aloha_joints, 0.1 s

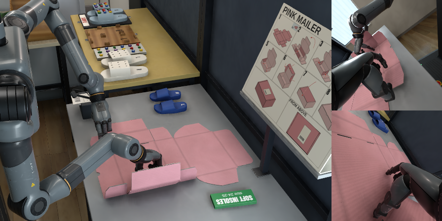R joints -5 13 -35 107 0 -56 2, 476 -73 15, 9 -8 -99, 84 54 3, 73, tips 17 -16 120, 29 103 124, 6 44 75, -13 40 67. L joints 63 82 -109 128 105 -14 -58, 344 181 43, 0 -6 -100, -8 99 -6, 29, tips 17 -16 109, 27 -79 112, 6 -44 75, -13 -40 67. Torso joints 742. Base. Camera 155 -1181 1053, 27 79 -55, 95 -32 1
[1.104, 1.434, -1.895, 2.232, 1.841, -0.250, -1.008, 0.31, 0.017, -0.016, 0.109, 0.027, -0.079, 0.112, 0.006, -0.044, 0.075, -0.013, -0.040, 0.067, -0.094, 0.223, -0.604, 1.860, -0.002, -0.986, 0.034, 0.76, 0.017, -0.016, 0.120, 0.029, 0.103, 0.124, 0.006, 0.044, 0.075, -0.013, 0.040, 0.067, 0.742, 0.000, 0.000, 0.000]

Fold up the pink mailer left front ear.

[0.843, 1.412, -1.623, 2.096, 2.194, -0.344, -1.424, 0.33, 0.017, -0.013, 0.110, 0.027, -0.080, 0.112, 0.006, -0.044, 0.074, -0.013, -0.040, 0.067, -0.102, 0.219, -0.604, 1.822, -0.012, -0.956, 0.042, 0.61, 0.023, -0.009, 0.122, 0.027, 0.090, 0.127, 0.006, 0.044, 0.075, -0.013, 0.040, 0.067, 0.740, 0.000, 0.000, 0.000]
